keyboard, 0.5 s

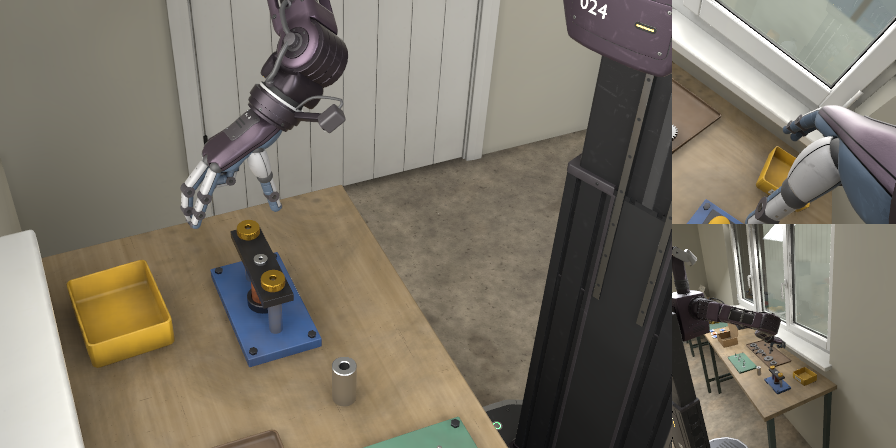R -119 712 847, -5 98 -19, -91 -12 -39, 81, tips 13 -11 103, 20 89 104, 5 90 105, -9 34 56, -18 33 50. Base. Camera 939, 0 65 76, 100 0 0

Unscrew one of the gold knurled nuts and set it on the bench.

> d5 f25 w91 i8 e16 l4
